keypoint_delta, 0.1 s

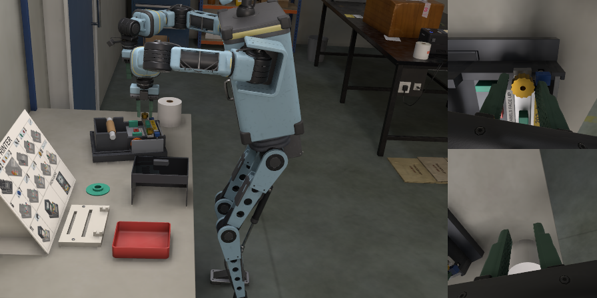R -355 758 2228, 0 100 0, 0 0 100, 30. L -261 845 2010, 0 100 -1, 100 0 4, 36. Base. Camera 959, 3 44 90, 100 -7 0

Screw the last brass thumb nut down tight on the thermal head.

R500500500 L500500500492499527508499473 B500500500
